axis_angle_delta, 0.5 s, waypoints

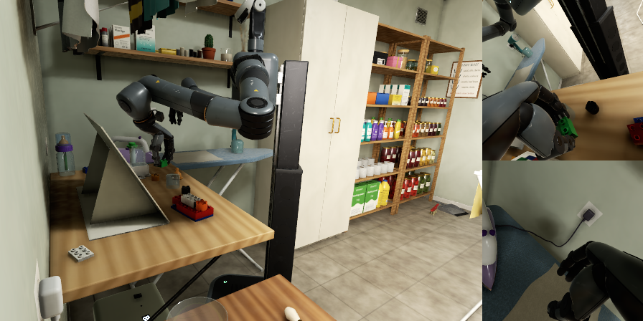R 471 -330 184, 1 0 -100, 71 -71 0, 43, tips 17 17 123, 26 76 125, 6 76 125, -13 40 66. L 331 328 125, 1 1 -100, 34 94 2, 25, tips 16 -24 123, 25 -66 125, 6 -66 124, -13 -42 57. Base. Camera 35 1207 347, 4 -97 -23, -100 -5 5

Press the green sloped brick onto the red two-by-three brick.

right position: 0.0 0.0 -0.1; rotation: -0.64 0.63 0.44 0.2; gripper: 4.3; thumb: 0.0 -0.1 0.0; index: 0.0 0.0 0.0; middle: 0.0 0.0 0.0; ring: 0.0 0.0 0.0
left position: -7.8 6.6 -5.6; rotation: -0.04 0.03 -1.00 21.1; gripper: 1.1; thumb: 0.4 -3.2 -1.2; index: -0.1 1.8 -0.6; middle: 0.0 1.7 -0.7; ring: 0.0 0.1 0.0
base: 0.0 0.0 0.0
